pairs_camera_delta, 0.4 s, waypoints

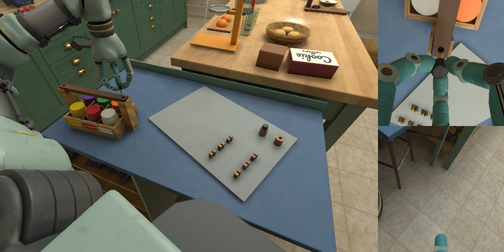R 508 323 137, -2 -20 98, 99 16 5, 142, tips 0 -82 147, 71 41 147, -71 41 147. L -216 -130 578, 0 70 72, -38 -66 65, 12, tips 0 13 145, 13 -8 146, -11 -7 145. Base. Head 38 46. Camera 522, 0 -69 -72

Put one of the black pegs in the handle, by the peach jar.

R: position x=+0 y=+0 z=+0 rotation rx=+0.0 ry=-0.1 rz=+0.1 middle middle_x=+0 middle_y=+0 middle_z=+0 | L: position x=-3 y=+2 z=+3 rotation rx=+0.1 ry=-0.4 rz=+0.0 grip=+6 thumb thumb_x=+1 thumb_y=-23 thumb_z=-14 index index_x=-31 index_y=+20 index_z=-25 middle middle_x=+28 middle_y=+16 middle_z=-23 | base forward=+0 left=+0 turn_left=+0.0
